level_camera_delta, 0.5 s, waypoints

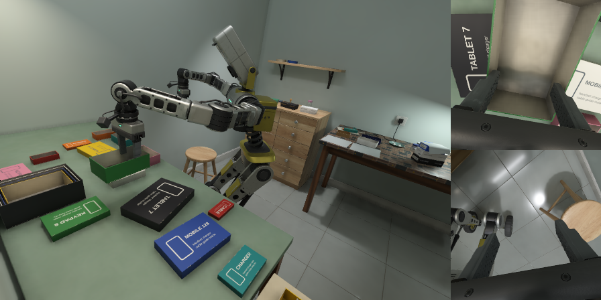R -243 363 1413, 0 100 -1, -47 1 88, 78. L -283 349 653, 0 100 0, -81 0 59, 71. Base. Camera 526, 5 41 91, 99 -11 0

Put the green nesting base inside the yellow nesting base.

R498500500501499500500 L502500498500500500503 B530500495
